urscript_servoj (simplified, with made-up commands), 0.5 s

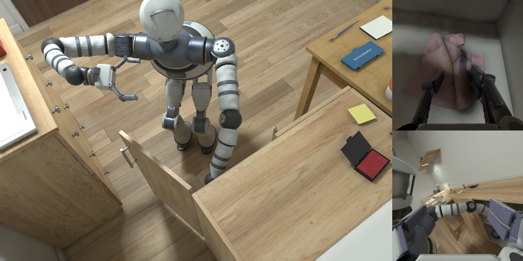R joints 155 61 78 116 7 -43 133, 348 -31 1047, -11 99 -7, 90 7 -42, 120. L joints 107 18 41 47 59 49 124, 621 372 484, 43 56 -71, 82 -57 4, 60. Torso joints 299. Camera 1015 395 1866, -50 -19 -84, -20 97 -10
right: servoj([2.7114, 1.0652, 1.3594, 2.0279, 0.1188, -0.7506, 2.3208])
right: rq_move(0)
left: servoj([1.8685, 0.3086, 0.7119, 0.8184, 1.0268, 0.8609, 2.1571])
left: rq_move(128)
set_torso([0.299])

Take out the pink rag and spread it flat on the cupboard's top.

right: servoj([2.7104, 1.0630, 1.3594, 2.0259, 0.1193, -0.7507, 2.3199])
left: servoj([1.8150, 0.2873, 0.7206, 0.7295, 1.0335, 0.8130, 2.1341])
